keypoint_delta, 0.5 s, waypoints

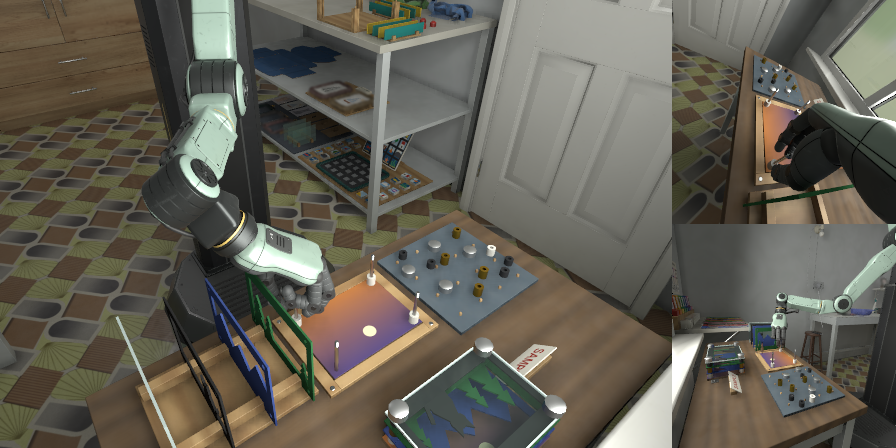R -62 526 478, 0 100 0, 99 0 11, 20, tips 20 36 149, 31 76 150, 8 76 150, -13 49 79. Base. Camera 1304, 0 61 79, 100 -1 0

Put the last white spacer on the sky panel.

R569440532497501495504501506t500500500i500501500m500500500r500500500 B500500499
